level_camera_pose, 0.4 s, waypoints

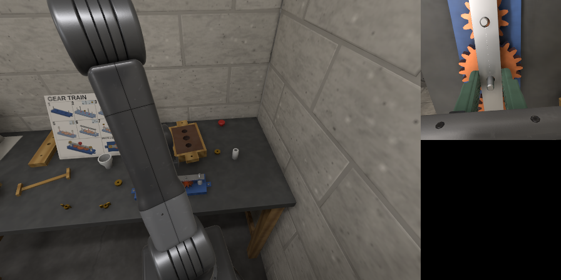R -162 639 451, 0 100 0, -10 0 99, 26. Base. Camera 705, 0 69 73, 100 0 0
R460660363500600500490500599026 B500500500

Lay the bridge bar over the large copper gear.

R460660363500600500490500599040
